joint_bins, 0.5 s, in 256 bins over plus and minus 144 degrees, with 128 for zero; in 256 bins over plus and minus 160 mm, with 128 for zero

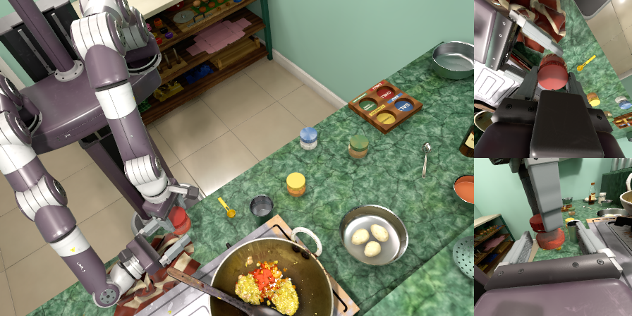R joints 3 91 29 25 -101 -97 -146, 487 9 193, -17 98 -1, 98 17 0, 86. L joints -21 40 28 78 0 33 -123, 475 27 226, 1 0 -100, -58 82 0, 57. Torso joints 906. Base. Camera 1008 33 1050, -56 22 -80, 55 82 -16

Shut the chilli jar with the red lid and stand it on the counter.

141 116 139 135 120 125 121 233 138 122 137 139 128 114 129 129 128 128 128 128
